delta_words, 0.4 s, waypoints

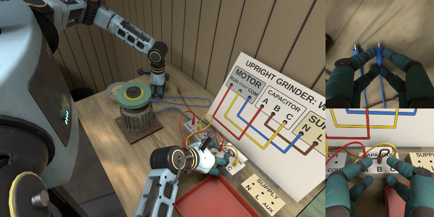R 163 558 333, 71 58 40, 52 -6 -85, 22, tips 19 -19 131, 19 19 131, -19 20 131, -19 -20 131. L -33 637 714, -3 100 1, 22 0 98, 8, tips 19 11 133, 19 -13 133, -19 -6 131, -19 6 131. Base. Camera 1453, -1 72 70, 100 2 0

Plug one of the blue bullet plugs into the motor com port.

R away 1 tipaway 0 open 1t500500500i500500500m500500500r500500500 L down 5 tipaway 0 close 8t500497498i500505495m500499498r500500498 B500500500
